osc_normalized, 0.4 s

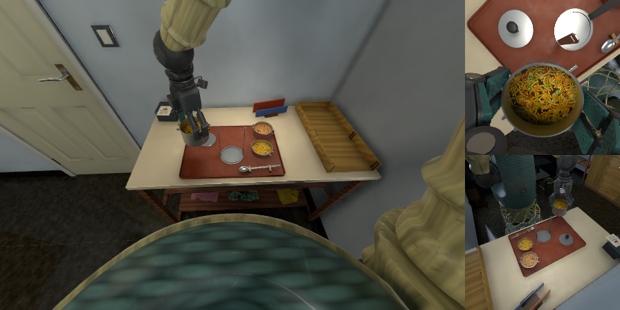R 541 111 203, 1 0 -100, -83 -56 -1, 93. Base. Camera 126 -4 560, 62 -3 -78, -5 -100 0

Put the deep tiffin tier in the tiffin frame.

[0.098, -0.447, 0.257, 0.003, -0.002, 0.014, -0.41, 0.000, 0.000, 0.000]
